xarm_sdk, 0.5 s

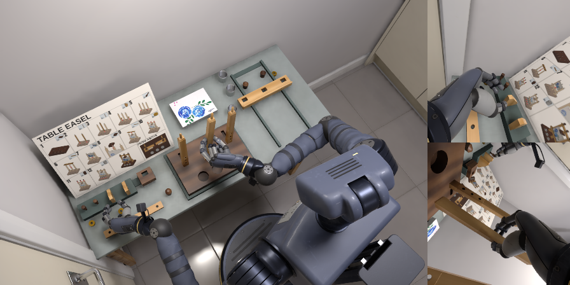R 480 -3 212, 96 -27 -5, 27 96 7, 17, tips 15 31 124, 23 63 125, 6 63 125, -10 42 56, -22 41 51. L 557 375 85, 83 -18 -53, -21 -98 0, 26, tips 15 -27 124, 24 -67 125, 6 -67 125, -10 -40 66, -21 -39 60. Base. Camera 105 339 1405, 28 -27 -92, -67 -74 1
right.set_servo_cartesian([479.7, -3.4, 211.9, 128.1, 85.0, 112.6])
right.set_gripper_position(147)
right.move_thumb(15.2, 31.2, 124.3)
right.move_index(23.4, 63.0, 124.9)
right.move_middle(5.9, 62.6, 125.3)
right.move_ring(-10.4, 41.9, 56.1)
right.move_little(-21.8, 41.2, 50.7)
left.set_servo_cartesian([557.1, 375.3, 85.0, -180.0, -58.0, -12.0])
left.set_gripper_position(228)
left.move_thumb(14.9, -26.5, 124.2)
left.move_index(23.8, -67.5, 125.2)
left.move_middle(6.0, -67.1, 125.5)
left.move_ring(-9.8, -40.0, 65.8)
left.move_little(-21.4, -39.0, 59.6)
base.move(0.0, 0.0, 0.0)

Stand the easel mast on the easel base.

right.set_servo_cartesian([500.0, -11.5, 200.8, 170.2, 88.7, 159.1])
right.set_gripper_position(17)
right.move_thumb(17.2, 52.7, 116.7)
right.move_index(22.3, 53.8, 122.1)
right.move_middle(5.4, 52.0, 120.6)
right.move_ring(-10.6, 42.1, 55.8)
right.move_little(-21.0, 40.4, 51.3)
left.set_servo_cartesian([557.0, 375.3, 85.2, -179.9, -58.0, -12.1])
left.set_gripper_position(226)
left.move_thumb(15.1, -26.7, 124.2)
left.move_index(23.8, -67.6, 125.2)
left.move_middle(6.8, -67.4, 125.2)
left.move_ring(-10.6, -40.1, 66.3)
left.move_little(-21.1, -39.0, 60.3)
